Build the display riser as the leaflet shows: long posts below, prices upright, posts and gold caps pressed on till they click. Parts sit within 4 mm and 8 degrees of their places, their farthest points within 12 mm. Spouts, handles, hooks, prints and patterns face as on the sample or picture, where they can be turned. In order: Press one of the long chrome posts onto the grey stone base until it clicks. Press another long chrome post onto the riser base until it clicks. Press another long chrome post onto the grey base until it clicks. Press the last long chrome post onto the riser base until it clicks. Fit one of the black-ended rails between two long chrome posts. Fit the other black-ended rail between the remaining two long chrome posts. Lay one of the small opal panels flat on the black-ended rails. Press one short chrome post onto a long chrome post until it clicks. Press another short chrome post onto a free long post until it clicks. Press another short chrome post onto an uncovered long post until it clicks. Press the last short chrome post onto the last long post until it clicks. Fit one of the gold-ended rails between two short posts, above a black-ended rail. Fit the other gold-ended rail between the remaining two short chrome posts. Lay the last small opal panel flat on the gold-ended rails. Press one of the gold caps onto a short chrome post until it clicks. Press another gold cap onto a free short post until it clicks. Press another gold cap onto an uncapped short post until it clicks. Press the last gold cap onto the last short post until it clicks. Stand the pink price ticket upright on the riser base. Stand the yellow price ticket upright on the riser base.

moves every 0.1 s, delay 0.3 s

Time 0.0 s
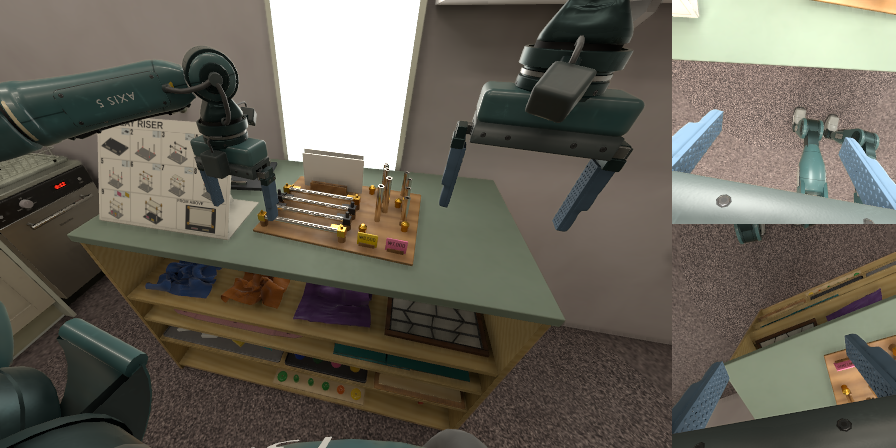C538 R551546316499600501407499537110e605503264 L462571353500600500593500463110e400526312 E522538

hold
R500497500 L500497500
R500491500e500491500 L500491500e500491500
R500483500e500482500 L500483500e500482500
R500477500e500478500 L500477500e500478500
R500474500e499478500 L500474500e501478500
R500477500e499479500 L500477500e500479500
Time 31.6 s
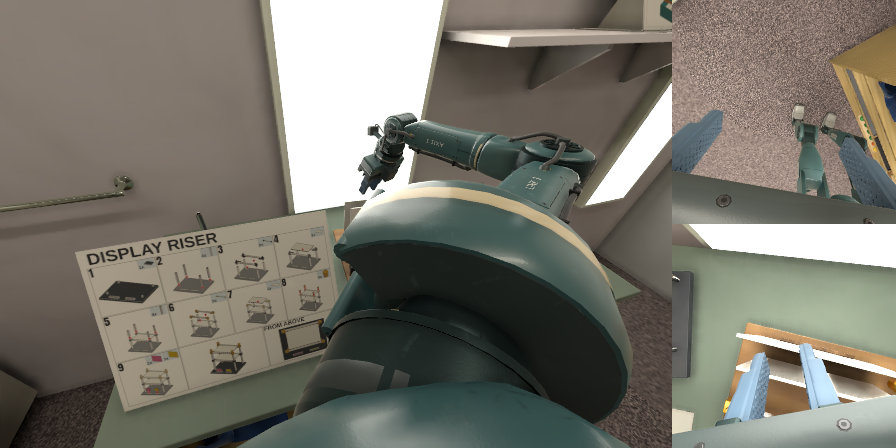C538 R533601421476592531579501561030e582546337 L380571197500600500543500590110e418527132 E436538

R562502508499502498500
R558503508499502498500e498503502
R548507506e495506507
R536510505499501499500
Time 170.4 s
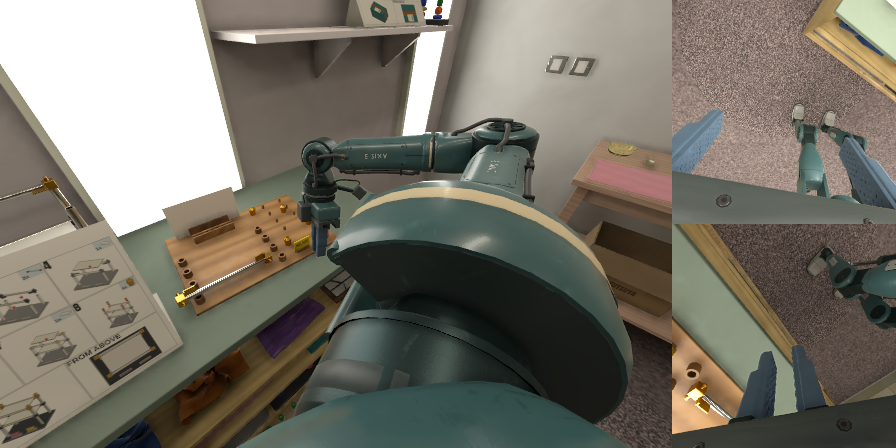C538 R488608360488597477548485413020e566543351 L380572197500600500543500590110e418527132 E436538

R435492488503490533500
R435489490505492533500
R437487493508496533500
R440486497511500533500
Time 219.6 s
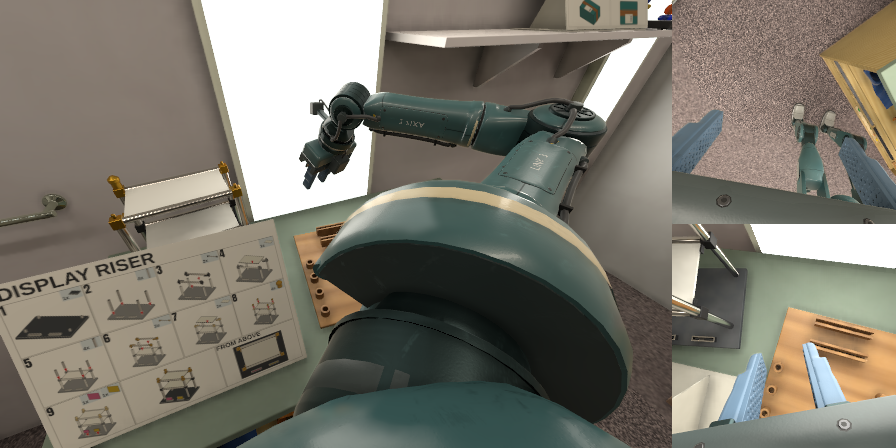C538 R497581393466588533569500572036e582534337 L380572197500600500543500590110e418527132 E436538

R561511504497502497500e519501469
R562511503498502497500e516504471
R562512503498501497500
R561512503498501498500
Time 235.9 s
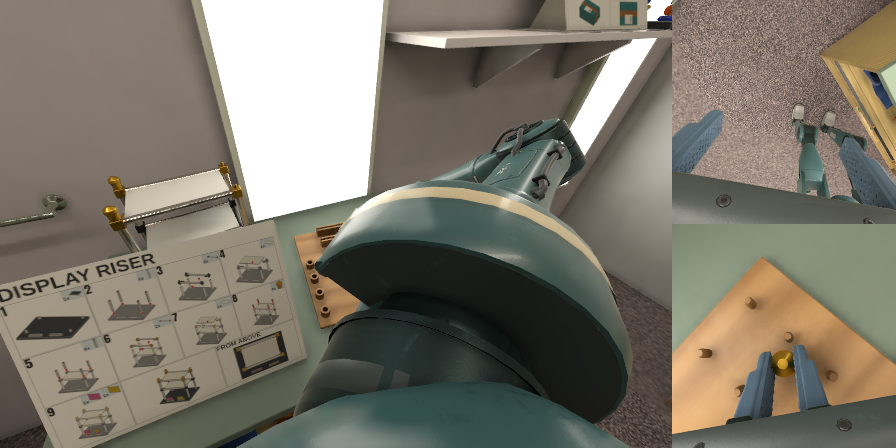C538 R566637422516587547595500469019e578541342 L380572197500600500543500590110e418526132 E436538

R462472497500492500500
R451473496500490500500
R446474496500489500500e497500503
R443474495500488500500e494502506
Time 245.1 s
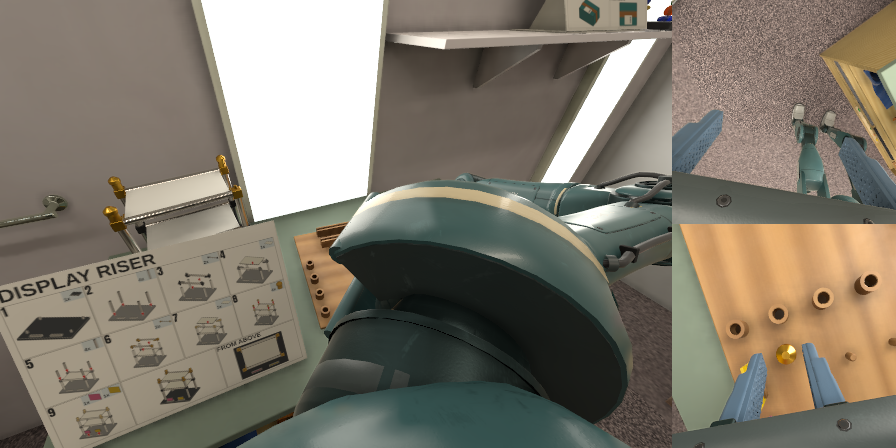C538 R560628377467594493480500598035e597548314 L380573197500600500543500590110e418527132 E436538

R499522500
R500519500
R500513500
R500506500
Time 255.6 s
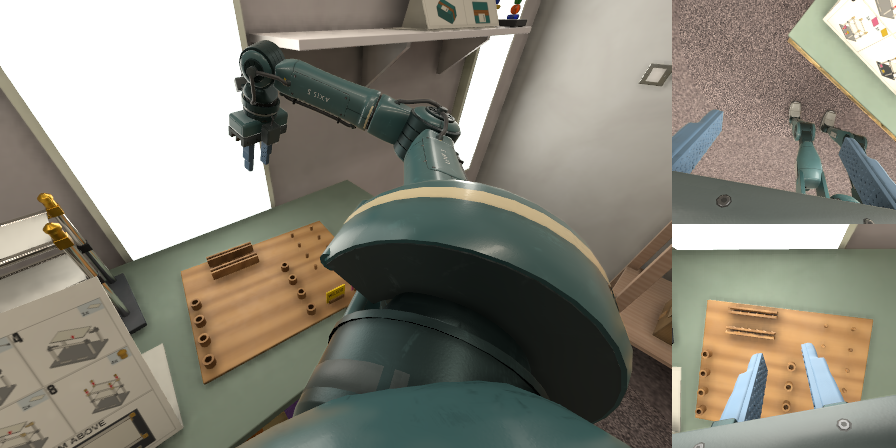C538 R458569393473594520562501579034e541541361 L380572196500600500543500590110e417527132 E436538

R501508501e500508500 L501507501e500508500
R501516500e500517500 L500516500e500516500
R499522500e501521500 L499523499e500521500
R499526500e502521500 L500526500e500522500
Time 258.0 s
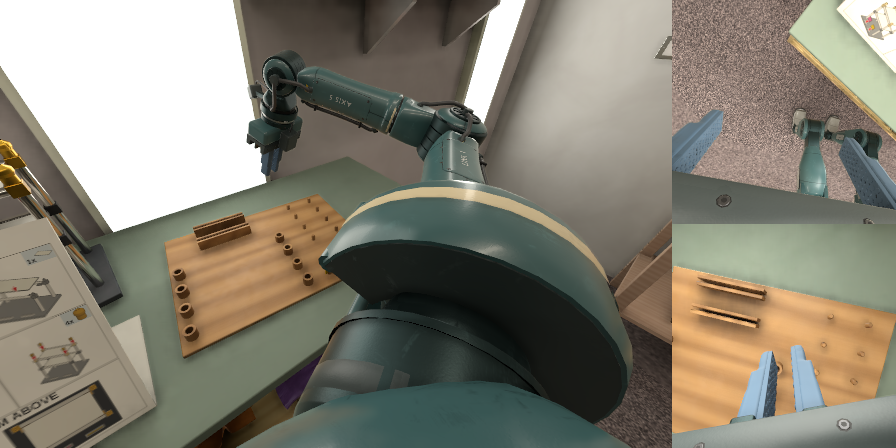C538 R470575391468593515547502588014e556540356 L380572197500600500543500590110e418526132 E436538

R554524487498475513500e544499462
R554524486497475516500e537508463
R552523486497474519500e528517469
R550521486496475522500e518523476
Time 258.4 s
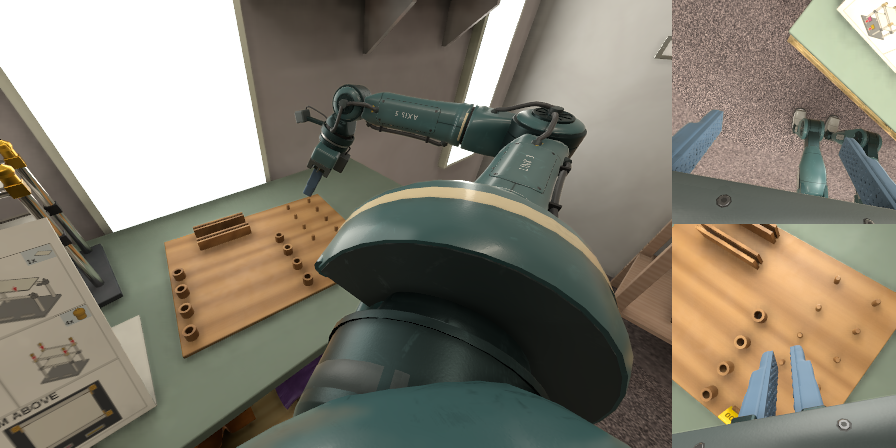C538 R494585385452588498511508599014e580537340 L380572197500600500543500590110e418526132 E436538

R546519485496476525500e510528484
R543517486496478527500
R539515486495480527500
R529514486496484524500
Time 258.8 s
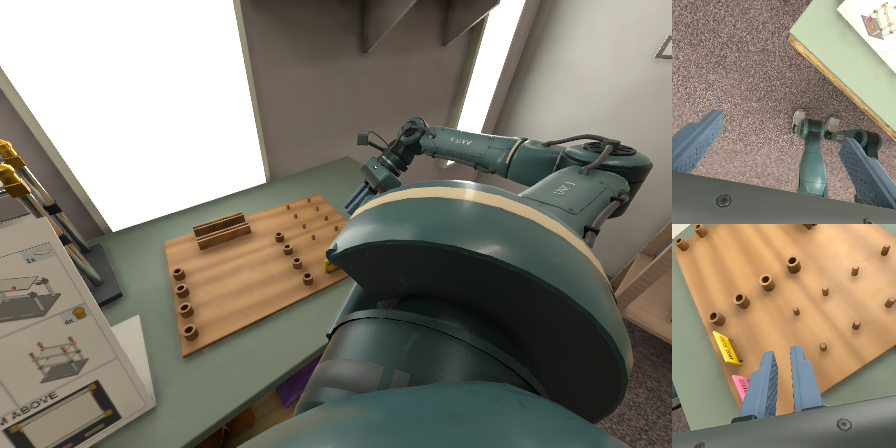C538 R516595379431567472471511595014e589547329 L380572197500600500543500590110e418526132 E436538

R518512487497489518500
R506508490498493510500
R499505493499496504500
R497503496500499501500
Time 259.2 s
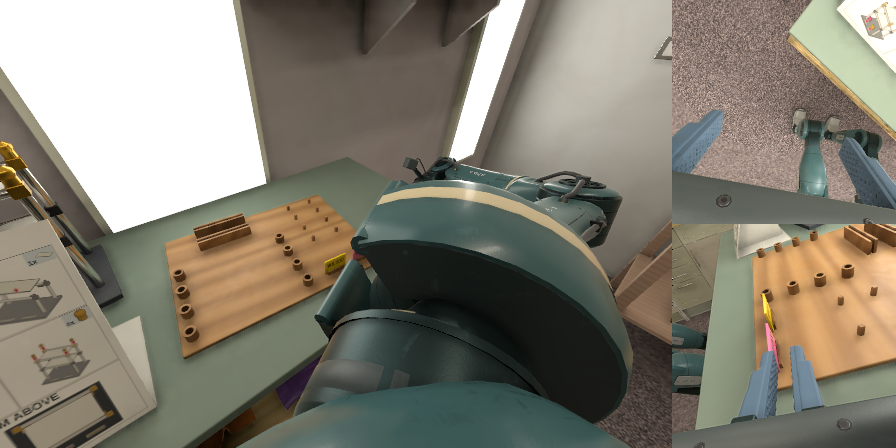C538 R529601373421537451448502585014e586558330 L380572197500600500543500590110e418526132 E436538

hold
hold
hold
R496502496
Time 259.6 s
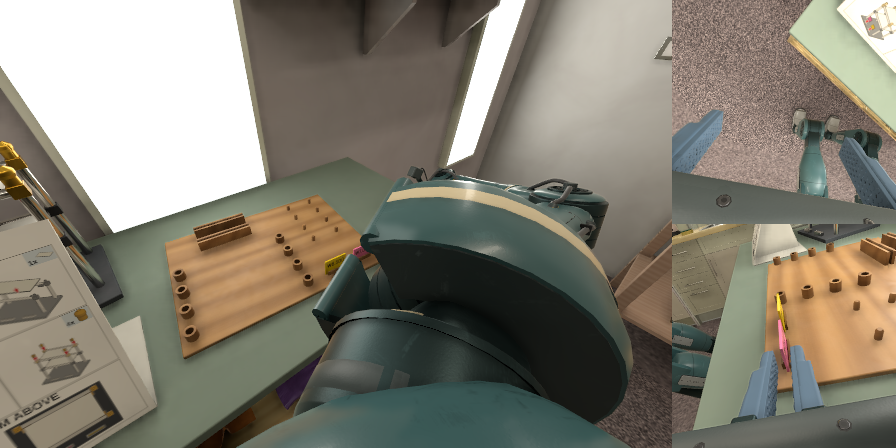C538 R528602371421533448445500584014e586559330 L380572197500600500543500590110e418526132 E436538

R491504492500501500500
R485506488
R481507487499501499500
R484507489
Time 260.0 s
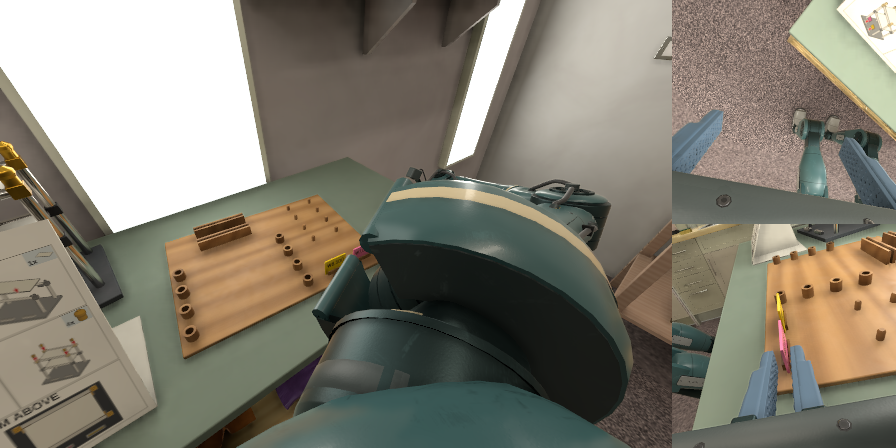C538 R526603369421533449446500584014e587559329 L380572197500600500543500590110e418526132 E436538

R489505493500500500500
R495502497
R498500499
R500500500
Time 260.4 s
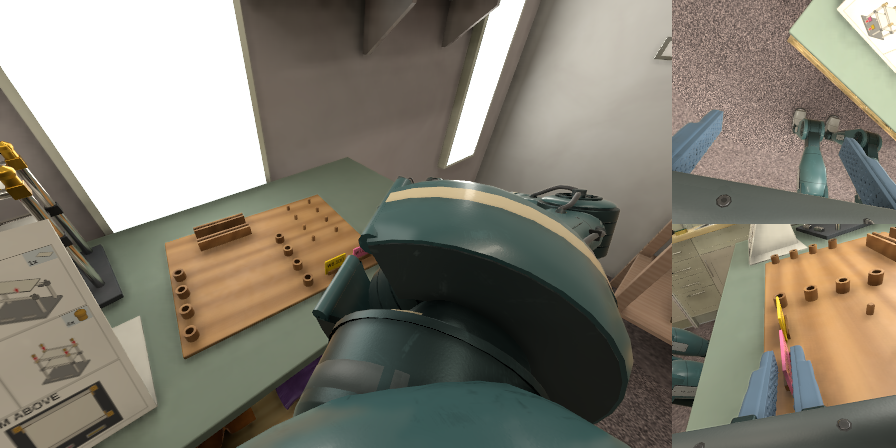C538 R520606365421534449446501584014e588560327 L380572197500600500543500590110e418526132 E436538

R500500500500500500496
hold
R500500500500500500497
R500500500500500500497
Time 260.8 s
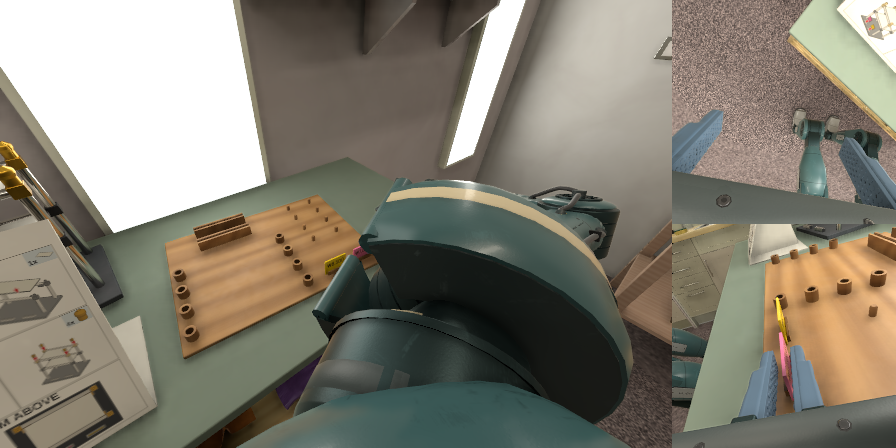C538 R520606364421534449446501584013e588560327 L380572197500600500543500590110e418526132 E436538

hold
R500500500500500500497
hold
hold
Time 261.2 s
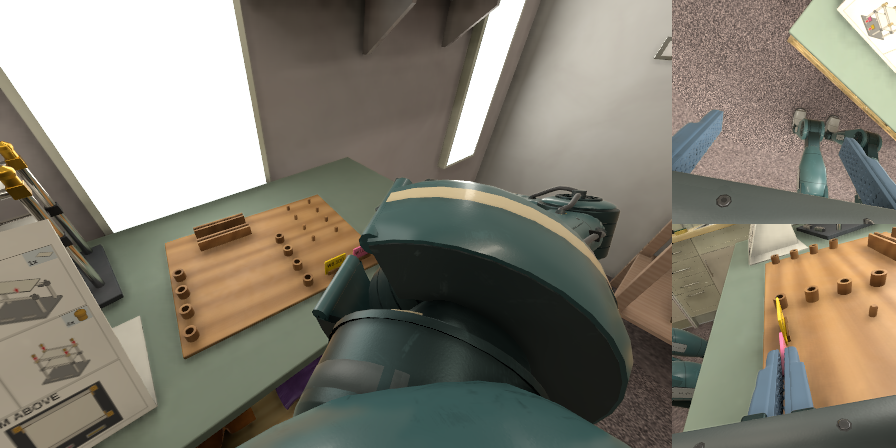C538 R519606364421534449446501584003e588560327 L380572197500600500543500590110e418526132 E436538

R500496500500500500506
R500491500e502500498
R499482500e504498495
R496475499
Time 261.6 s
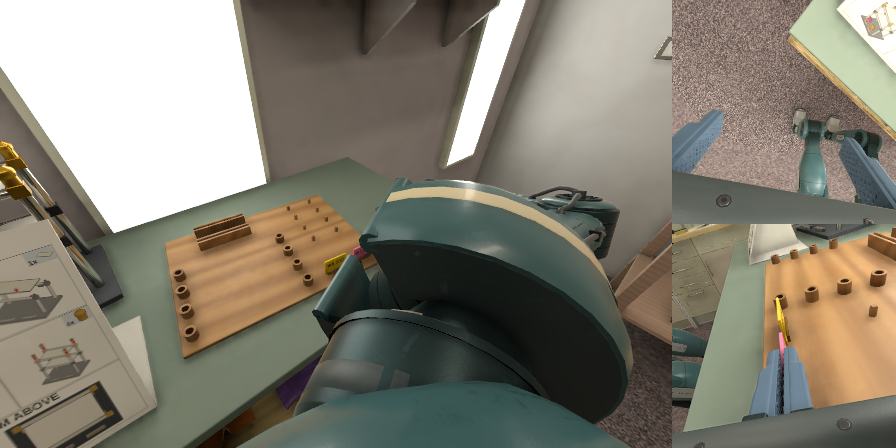C538 R519605364421534449446501584003e588560327 L380572197500600500543500590110e418526132 E436538

R486474495500499501500
R473478491500499502500
R459487487501498502500
R449494484501497503500
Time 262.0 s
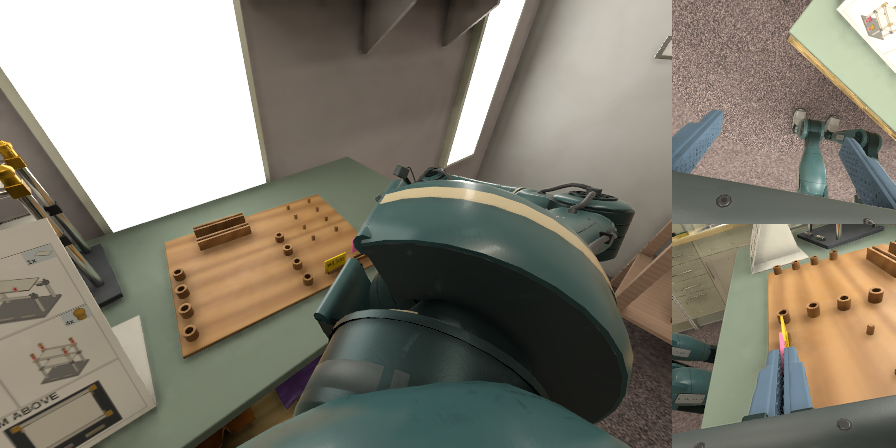C538 R515594363421533448445500584003e589558325 L380572197500600500543500590110e418526132 E436538

R444499483501497503500
R442500482501497503500e483505521
R442500482501497503500
R442500482502498503500
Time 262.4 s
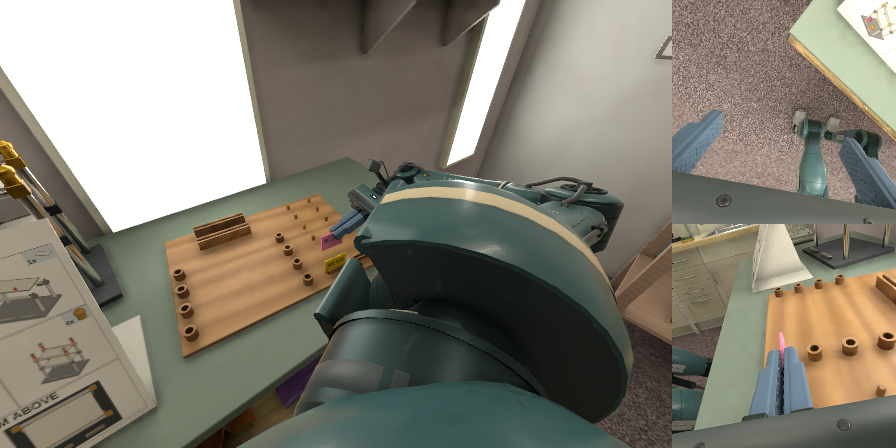C538 R496592357422531446442497582003e586557330 L380572197500600500543500590110e418526132 E436538

R442501482502498503500e470482534
R443501482502498503500e461470539
R443502483501497502500e453468539
R442502483501497502500e446474534
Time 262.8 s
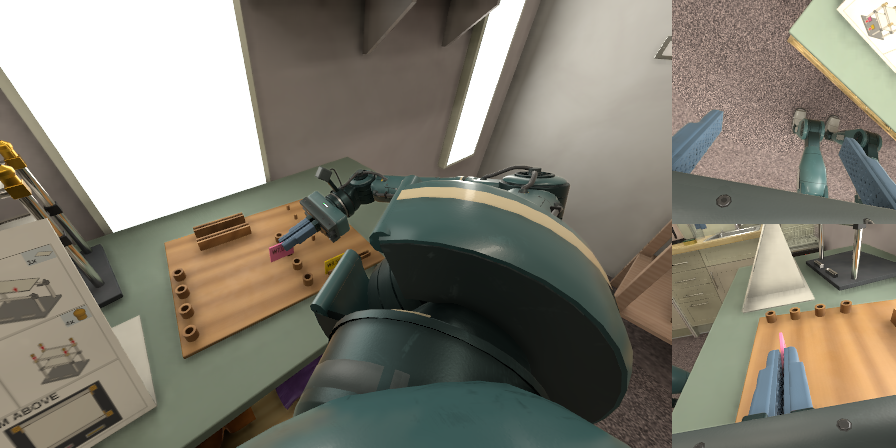C538 R470592348423529443439493579003e575555343 L380572197500600500543500590110e418526132 E436538

R441502482502498503500e442483528
R441501482502498503500e443491521 Le500502499
R442501483502497503500
R442502482501497503500
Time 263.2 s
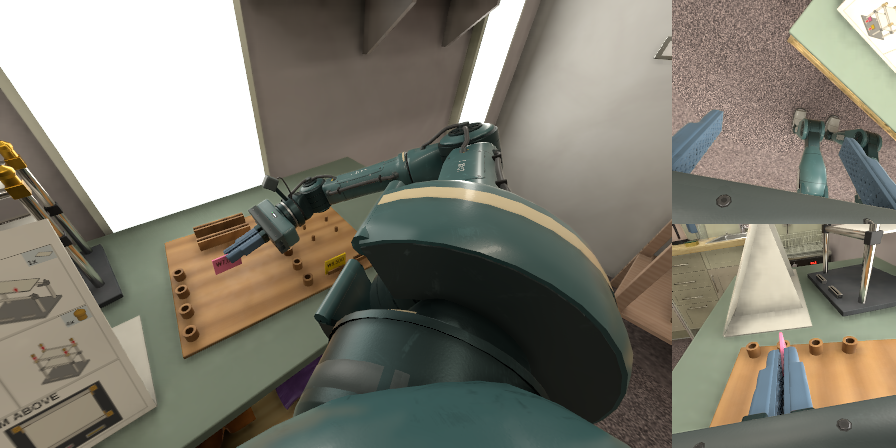C538 R445592340425526440435489576003e552543358 L380572197500600500543500590110e418526132 E436538

R441501483502498503500
R441501483502498503500
R441501483502498503500
R442502483502498503500e441505491
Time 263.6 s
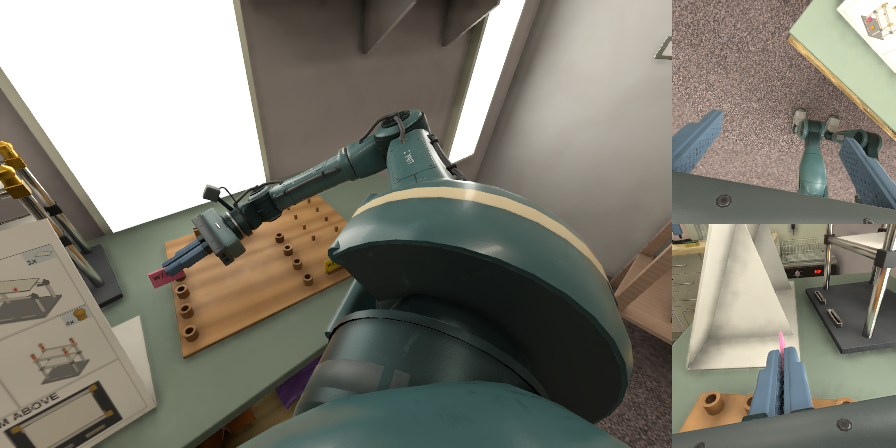C538 R420593331427524436432485572003e527544363 L380572197500600500543500590110e418527132 E436538

R447505483501498503500e446508487
R454509484501498502500
R464512485501499502500
R473511486
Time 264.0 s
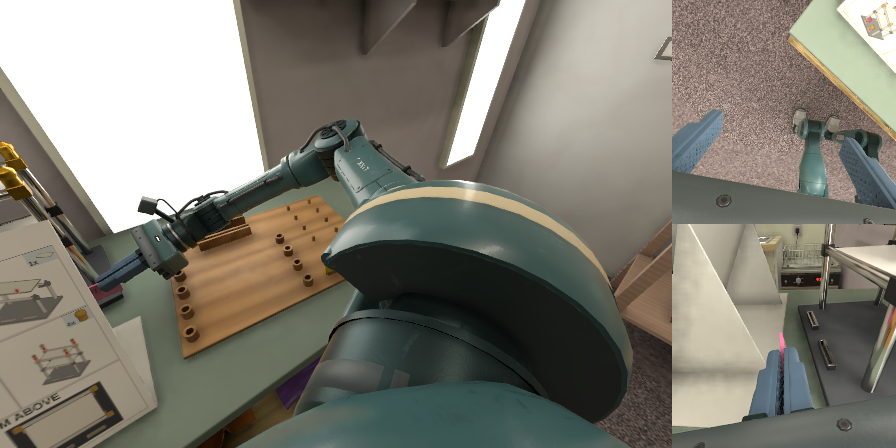C538 R395595323429522434430481569003e502548359 L380573197500600500543500590110e418527132 E436538

R483507489
R490502492
R495500496
hold
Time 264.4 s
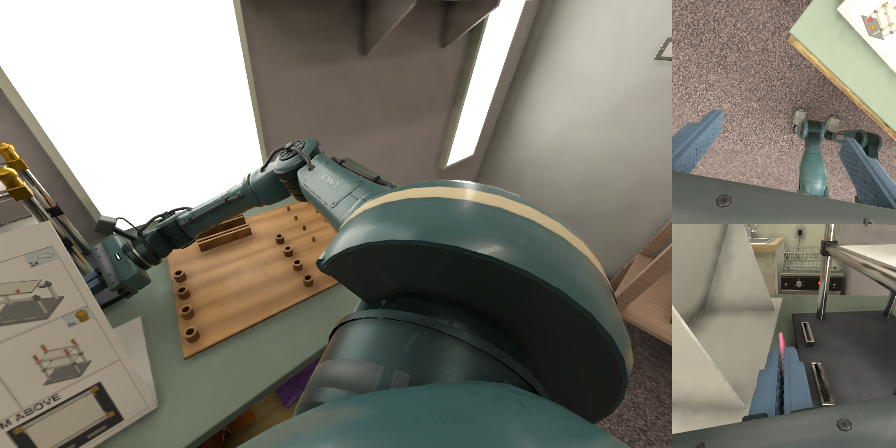C538 R383599317429521433430480568003e490553354 L380573197500600500543500590110e418527132 E436538

R500501500
hold
R500500499
R497500497
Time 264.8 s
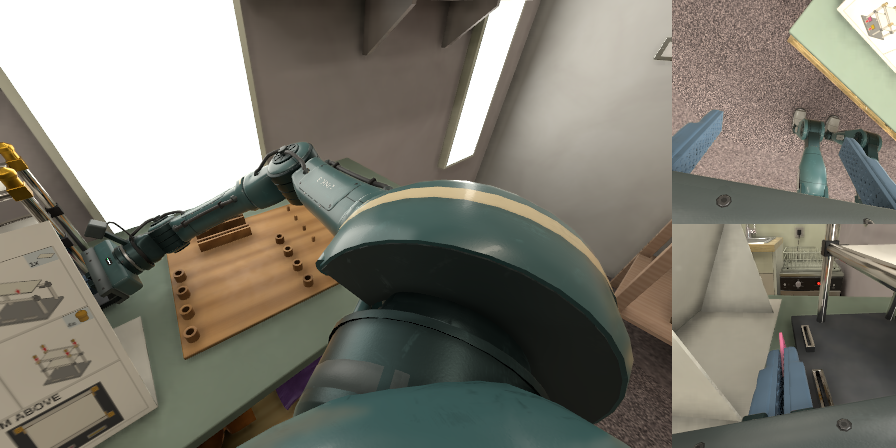C538 R382599316429521433430480568003e489553353 L380573197500600500543500590110e418527132 E436538

R492501493
R485502487
R480502482
R476501479
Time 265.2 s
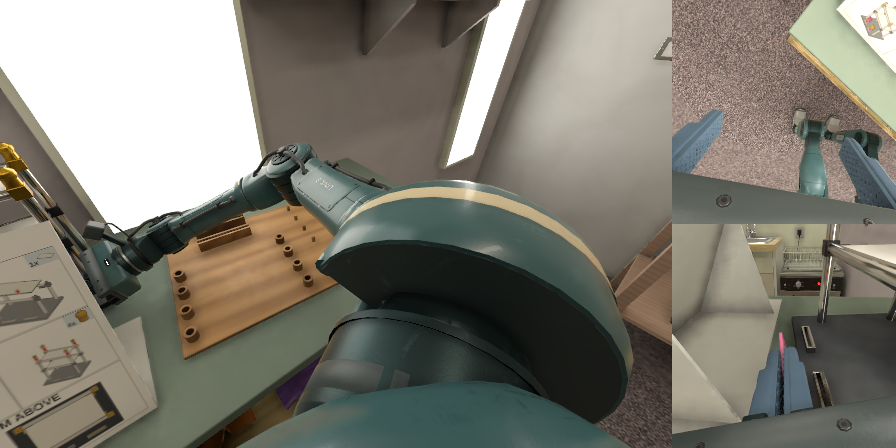C538 R380599314429521433430480568003e487554352 L380573197500600500543500590110e418527132 E436538

R475501479e475502483
R476502480
R478501483
R484500489
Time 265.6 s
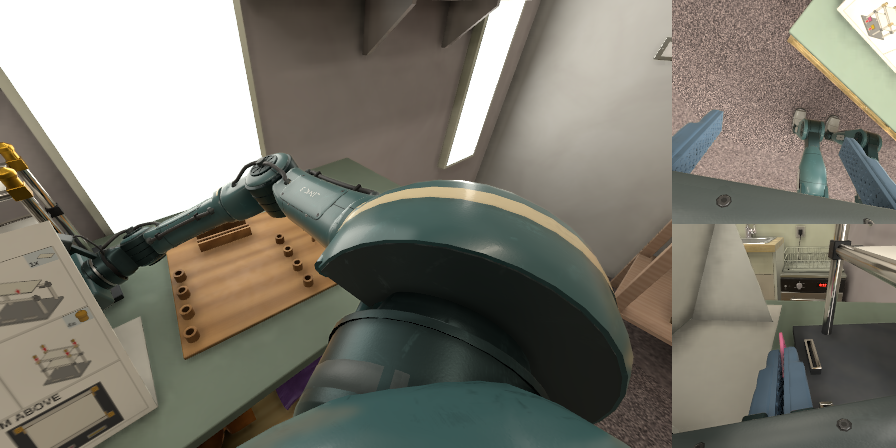C538 R371599305429521433430480568003e478555345 L380573197500600500543500590110e418527132 E436538

R490500494
hold
hold
hold
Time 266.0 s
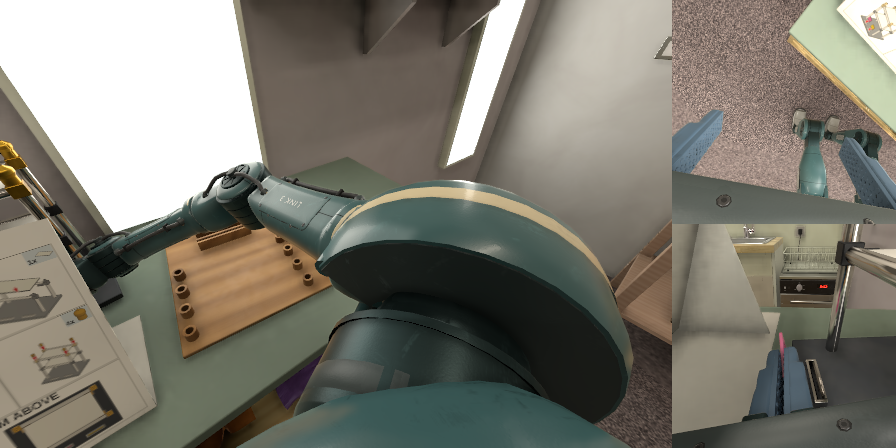C538 R363599300429521433430480568003e471556339 L380572197500600500543500590110e418527132 E436538

R498500502
R495501504
R491502506500501500500
R489502507
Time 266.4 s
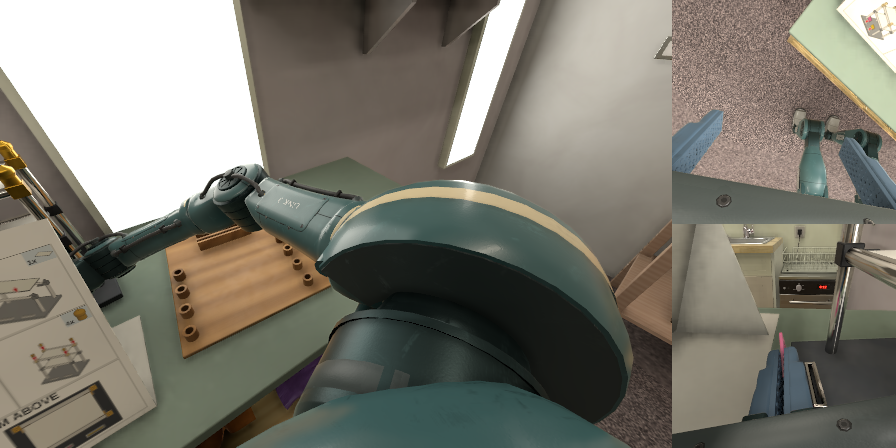C538 R363599300429521433430480568003e471556339 L380572197500600500543500590110e418527132 E436538

R490503507
R493505505501500500500
R497505503
R500504502501501499500
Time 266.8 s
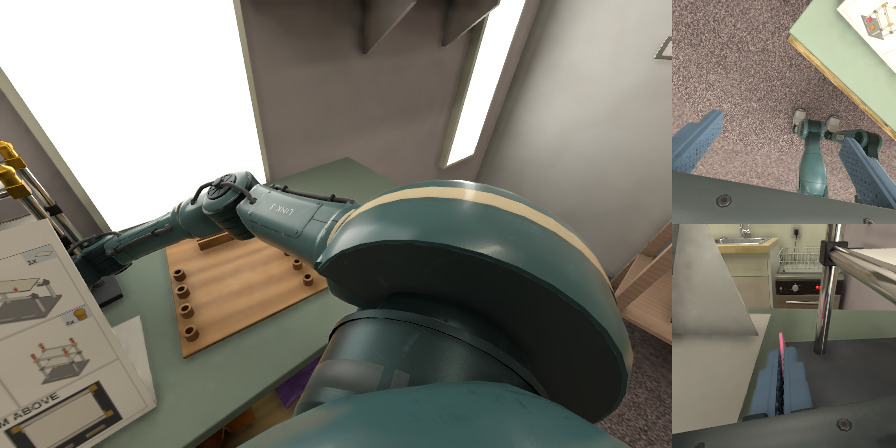C538 R359600303428521434430480569003e467558334 L380572197500600500543500590110e418527132 E436538

R501503502502501498500
R501502502503501497500
R500502500504501496500
R499503500505501495500
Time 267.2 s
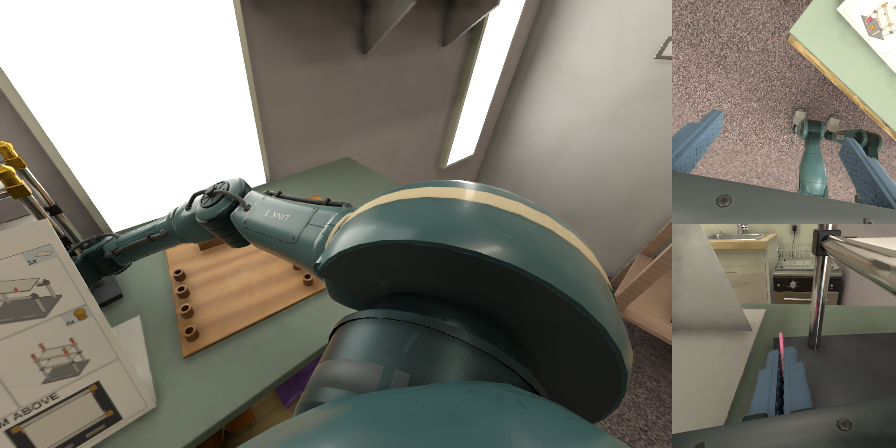C538 R358602304428524435431479569003e466559333 L380572197500600500543500590110e418527132 E436538

R499504500504501496500
R499503499
hold
hold
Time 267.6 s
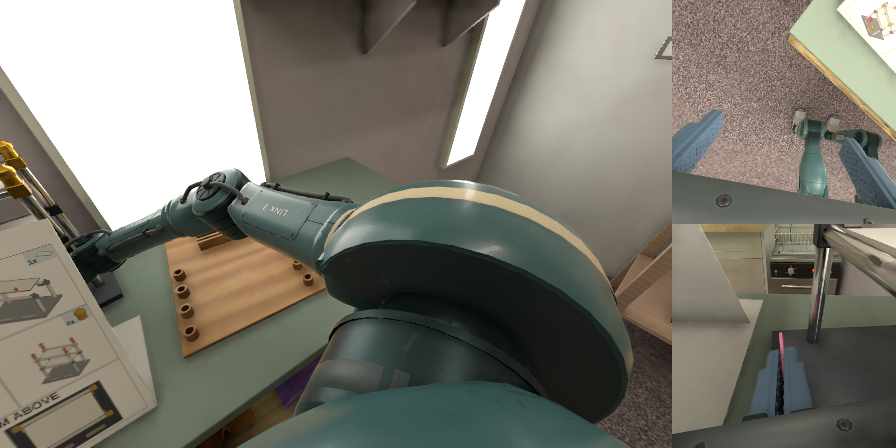C538 R358603304429532437430479569003e466555334 L380572197500600500543500590110e418527132 E436538

hold
hold
hold
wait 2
R500500499500500500510
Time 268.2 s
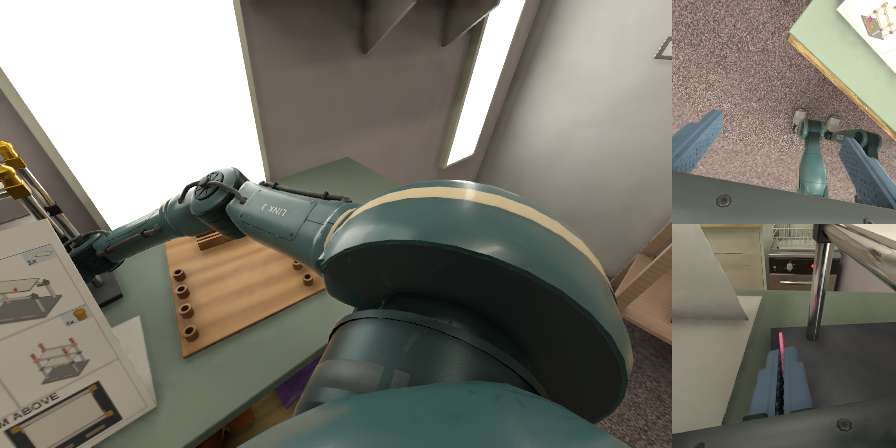C538 R357604303429533438430479569003e465555333 L380572197500600500543500590110e418527132 E436538

hold
hold
hold
R499500501500501500500
R498500502500502500500
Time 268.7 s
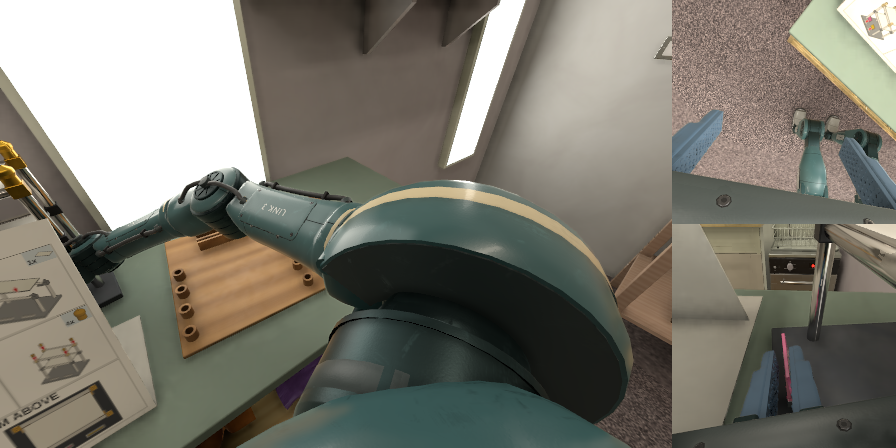C538 R358604303429533438430479569013e465555334 L380572197500600500543500590110e418527132 E436538

R498500503500503500500
R497500504500504500500
R498499504
R499500502
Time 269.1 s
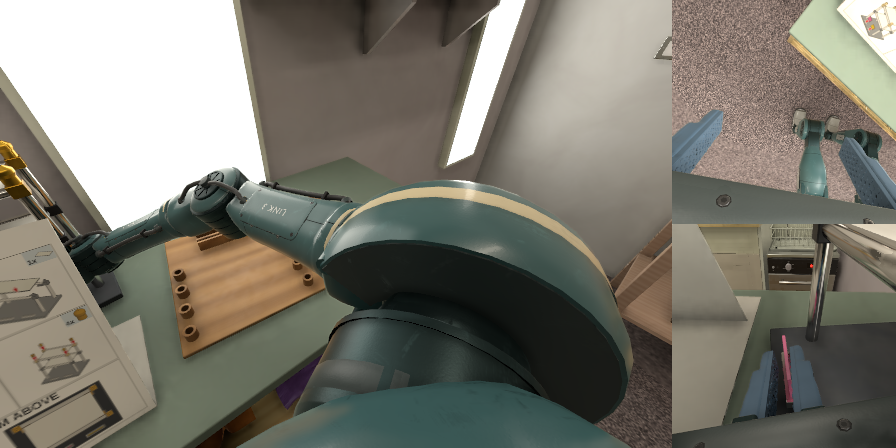C538 R357604304428533439432479570013e466555334 L380572197500600500543500590110e418527132 E436538

hold
R500500499
hold
hold
